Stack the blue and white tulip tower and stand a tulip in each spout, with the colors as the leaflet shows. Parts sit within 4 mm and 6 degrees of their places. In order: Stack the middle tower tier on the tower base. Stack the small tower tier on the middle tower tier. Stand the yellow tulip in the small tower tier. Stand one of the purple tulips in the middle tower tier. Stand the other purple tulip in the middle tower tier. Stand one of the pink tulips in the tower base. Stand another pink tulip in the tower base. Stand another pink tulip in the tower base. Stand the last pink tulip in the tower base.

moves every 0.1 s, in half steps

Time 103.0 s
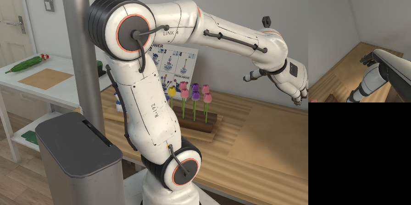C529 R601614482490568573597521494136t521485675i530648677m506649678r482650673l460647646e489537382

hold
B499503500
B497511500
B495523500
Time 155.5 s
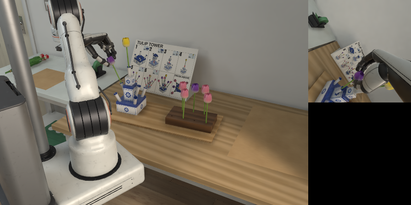C529 R442645625557582502536473589034t521539677i534594678m509595678r486558592l470554583e431557503

R496482500t500493500i500507500m500506500
R486464503t500499500i500502500m500501500l500501502
R482440505t500495500i500505500m500505500r500500501
R484424504t500495500i500505500m500505500
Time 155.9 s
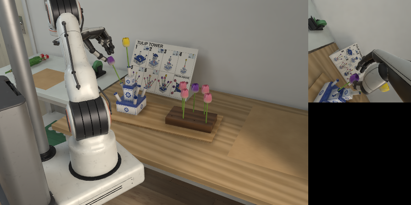C529 R439636626557582502536473589043t521534677i534599678m509599678r486557594l470555585e430556502

R497406499499496503500i500505500
R516400491500494504500
R540398485501492506500
R554406477500490509500
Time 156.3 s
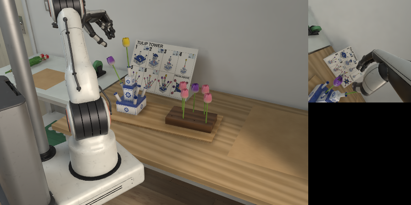C529 R443615625554584505533474591052t521530677i534603678m509603678r486557594l470555585e435549494

R565416473499490510500
R575422470500490509500
R583438467500490509500
R590446463501488511500
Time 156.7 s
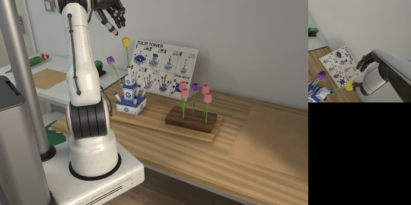C529 R459600618548587509526476593052t521530677i534603678m509603678r486557594l470555585e444540480

R595458461501488511500
R597470460500488509500
R597486460499490510500
R598498459501490511500
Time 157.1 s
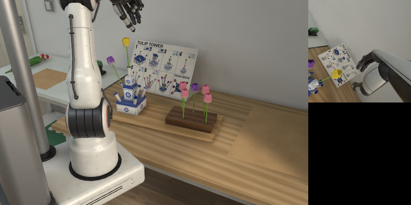C529 R480595610540591513519478596052t521530677i534603678m509603678r486557594l470555585e452535466

R599510460501490511500
R600520458500488509500
R593528462500490509500
R587532463500490509500
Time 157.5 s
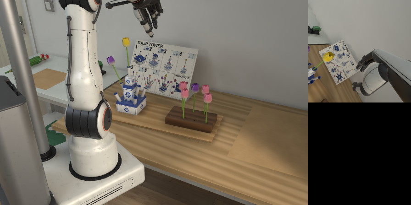C529 R501600602532593516512479597052t521530677i534603678m509603678r486557594l470555585e455534459

R576538469500490509500
R571540472501492506500
R567544472500494504500
R566548470500496504500
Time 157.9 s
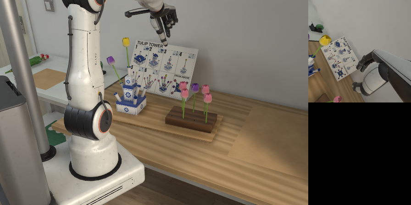C529 R516610596527595518507479598052t521530677i534603678m509603678r486557594l470555585e458534459

R568558471500496504500
R570564470
R570572470
R567574472
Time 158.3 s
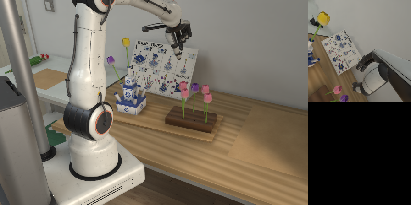C529 R531625590525595518506479598052t521530677i534603678m509603678r486557594l470555585e463535463

R563576474
R559578474
R554576477
R546572479
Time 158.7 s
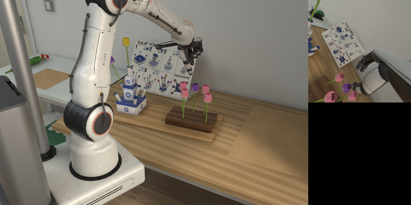C529 R544643586525595518506480598052t521530677i534603678m509603678r486557594l470555585e471538469

R536562482
R527552487
R516540491
R506526494
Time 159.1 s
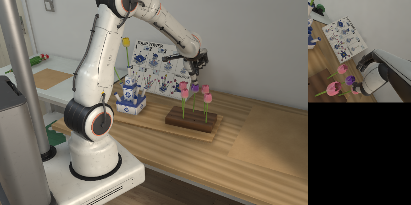C529 R549654583525595518506480598052t521530677i534603678m509603678r486557594l470555585e477541474

R500510496
hold
R499498498
hold
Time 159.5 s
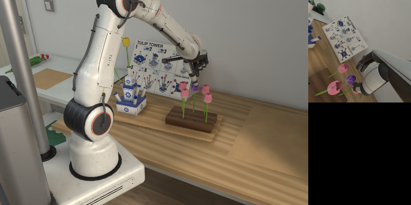C529 R549655583525595518506480598052t521530677i534603678m509603678r486557594l470555585e478542474

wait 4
R498498497
R496498497
hold
hold
hold
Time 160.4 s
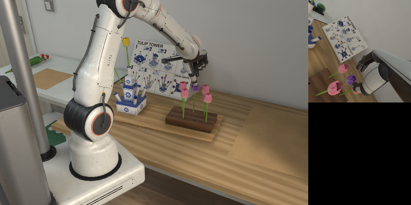C529 R549655583525595518506480598052t521530677i534603678m509603678r486557594l470555585e478542474

R498510492
R496524489503500501500
R494534490
R496534493
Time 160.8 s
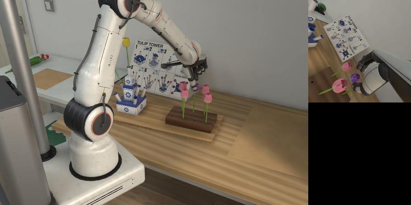C529 R548660582525595519506479597052t521530677i534603678m509603678r486557594l470555585e479542475

R500530496
R501524497t501505500i500497500m500497500
R501514497t501511500i500492500m500491500
R498508497t500514500i500488500m500488500
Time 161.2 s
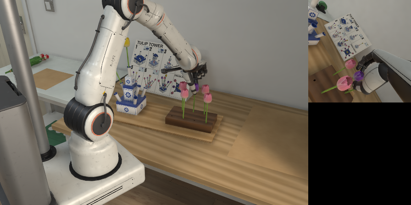C529 R548666582525595519507479597039t522537677i534598678m509598678r486557594l470555585e481544477

Rt500512500i500488500m500488500
Rt500501500i500499500m500499500
Rt500505498i500500499m500497498r500500498l500500498
Rt501510497i499499499m500495497r500500496l501500496
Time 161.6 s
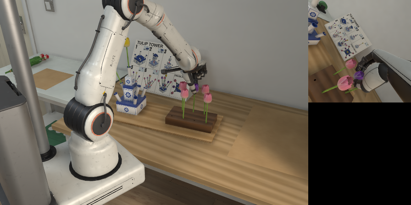C529 R548666582525595519506479597029t522542676i534592677m509593678r486557593l470556584e481544478

Rt501512496i499496498m500494497r500500496
Rt500511497i499495499m499492497r500500496l501501496
R499494498r500500496l501501496
R501476497m500491498r500500496
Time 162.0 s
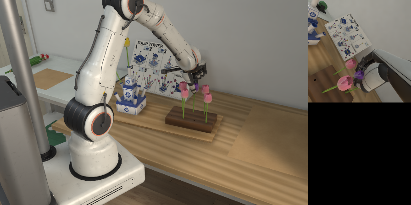C529 R548665582525595519507479598025t523544676i533589677m508593678r486557587l470556578e481544478

R501456497r500501496l500501497
R500442496r500501496l500501497
R498434497
R497418495t498510497r499501496l500501497
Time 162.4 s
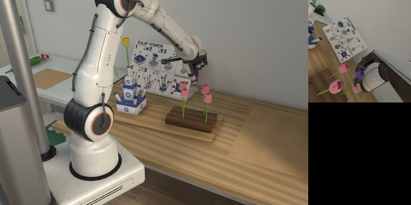C529 R548654582525595519506478597025t523544676i533589677m509593678r486558583l470558575e477541473

R494406494
R489398492
R484394493r500502498l500501499
R479392491
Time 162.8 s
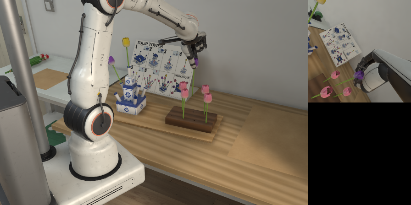C529 R545630581525595520507478597025t522544676i533588677m509593678r486559580l469559573e469537465

R476390490
R474392490498498501500
R470394492499498503500
R468398493501496506500
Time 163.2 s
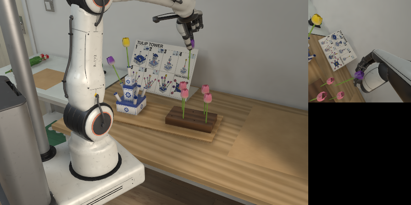C529 R540607579524595520506478597025t522544676i533588677m509593678r486560580l469559573e462534457

R464396493504494507500
R459398493505494509500
R454404496503494510500
R448410502504492511500
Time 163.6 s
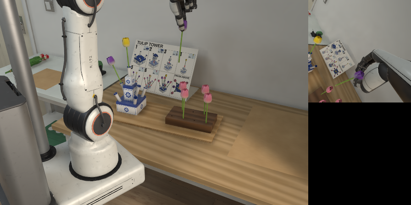C529 R530586579518595524503475597025t522544676i533588677m509593678r486560580l469559573e457533451

R443422505506492510500
R439444509505494509500
R438472516502494508500
R438504524505494509500
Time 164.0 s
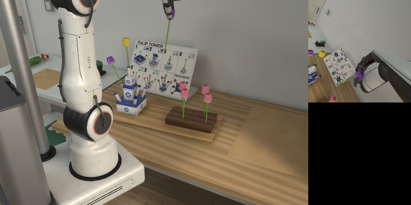C529 R517576582511595528500472596025t522544676i533588677m509593678r486560580l469559573e455533449

R439532530505494509500
R444562531506494510500
R451580532506492510500
R460590531506492510500
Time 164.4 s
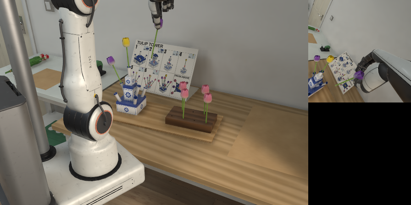C529 R505590590504595531498469595025t522544676i533588677m509593678r486560580l469559573e455533449

R466594529508492509500
R471600526509494511500
R474596524508494509500
R478594522507496508500t497510498m499491497r499501499
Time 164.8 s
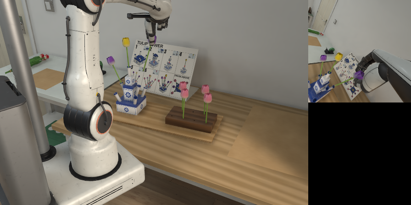C529 R498612597495593535495465593025t522544676i533588677m509593678r486560580l469559573e458534456

R480588518506496506500
R482574513
R484558509
R489542504
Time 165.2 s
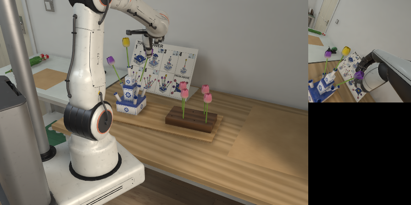C529 R494627600493593536495463593025t521543676i533588677m508593678r485561579l469559572e461535463

R493528499
R496510497
R498502497
hold
hold
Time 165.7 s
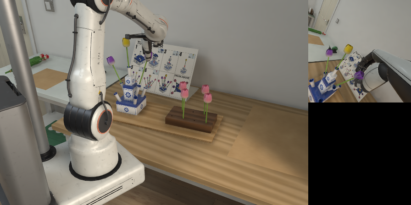C529 R493630600493593537495463593025t521543676i533588677m508593678r485561579l469559572e462536464

hold
R502496495499500503500
R503494489
R501496490
R499502494498498501500
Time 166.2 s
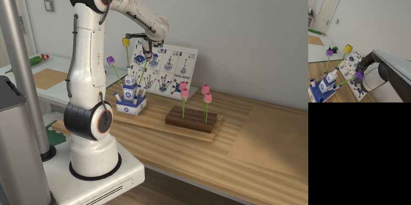C529 R493629599492593537495463593025t521543676i533588677m508593678r485561579l469559572e462535464

R496510497
R496516500
R494522501501502502500
R497528502502500503500
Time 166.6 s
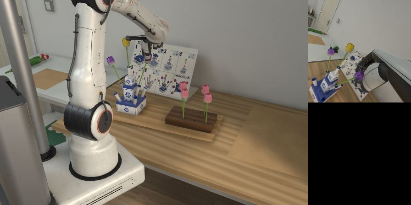C529 R492633600491593536495464593025t521543676i533588677m508593678r485561579l469559572e463536465

R499532503503500505500
R502532503503500505500t500510497i500499500m500491496
R504528503503500505500
R504524500504500507500
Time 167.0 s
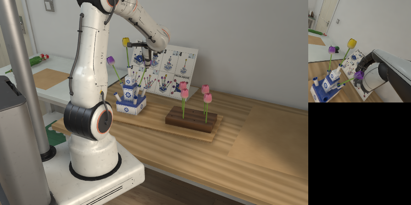C529 R492640601487592537496462593025t521543676i533588677m508593678r485561579l469559572e465537470

R501518497
R499514498502500503500
hold
hold
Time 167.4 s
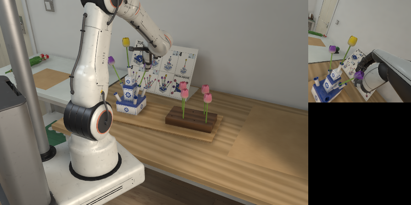C529 R492644601484591538497461592025t521543676i533588677m508593678r485561579l469559572e467538473

hold
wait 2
R500498496500500500500t499505499m500496499
Rt501500500i500499500m500499500
Rt500499500i500501500m500501500
